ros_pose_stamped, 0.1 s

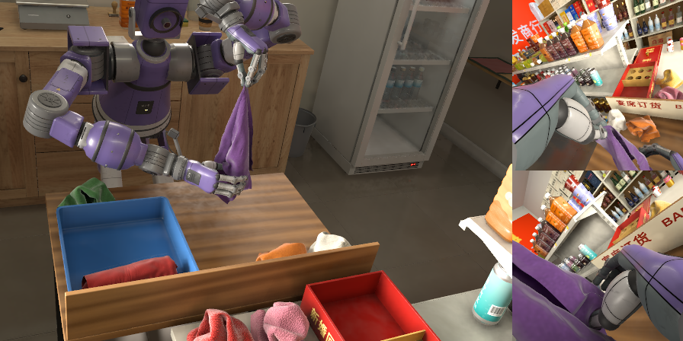R 559 126 180, -10 99 -13, 100 10 0, 44, tips 15 18 124, 21 77 125, 4 76 125, -12 77 122. L 516 134 428, 24 -1 -97, -74 -65 -17, 0, tips 15 -38 125, 20 -51 126, 4 -48 126, -13 -47 121. Base. Camera 1634 -404 927, -75 41 -52, 39 91 16
right_pose: {position: {x: 0.5594, y: 0.1261, z: 0.1800}, orientation: {x: -0.505, y: -0.559, z: -0.443, w: 0.487}}
right_gripper: {position: 0.0437}
right_thumb: {thumb_x: 0.0150, thumb_y: 0.0177, thumb_z: 0.1241}
right_index: {index_x: 0.0211, index_y: 0.0767, index_z: 0.1253}
right_middle: {middle_x: 0.0038, middle_y: 0.0761, middle_z: 0.1250}
right_ring: {ring_x: -0.0122, ring_y: 0.0771, ring_z: 0.1215}
left_pose: {position: {x: 0.5157, y: 0.1337, z: 0.4278}, orientation: {x: -0.902, y: 0.414, z: -0.113, w: 0.044}}
left_gripper: {position: 0.0000}
left_thumb: {thumb_x: 0.0145, thumb_y: -0.0385, thumb_z: 0.1252}
left_index: {index_x: 0.0199, index_y: -0.0505, index_z: 0.1256}
left_middle: {middle_x: 0.0039, middle_y: -0.0483, middle_z: 0.1260}
left_ring: {ring_x: -0.0128, ring_y: -0.0474, ring_z: 0.1212}
base: {forward: 0.0000, left: 0.0000, turn_left: 0.000}

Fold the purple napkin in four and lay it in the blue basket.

right_pose: {position: {x: 0.5584, y: 0.1226, z: 0.1920}, orientation: {x: -0.519, y: -0.547, z: -0.455, w: 0.474}}
right_gripper: {position: 0.0438}
right_thumb: {thumb_x: 0.0152, thumb_y: 0.0177, thumb_z: 0.1241}
right_index: {index_x: 0.0211, index_y: 0.0767, index_z: 0.1252}
right_ring: {ring_x: -0.0122, ring_y: 0.0772, ring_z: 0.1215}
left_pose: {position: {x: 0.5161, y: 0.1338, z: 0.4277}, orientation: {x: -0.902, y: 0.414, z: -0.113, w: 0.044}}
left_thumb: {thumb_x: 0.0169, thumb_y: -0.0602, thumb_z: 0.1167}
left_index: {index_x: 0.0195, index_y: -0.0384, index_z: 0.1210}
left_middle: {middle_x: 0.0046, middle_y: -0.0419, middle_z: 0.1228}
left_ring: {ring_x: -0.0128, ring_y: -0.0476, ring_z: 0.1216}
base: {forward: 0.0000, left: 0.0001, turn_left: 0.000}
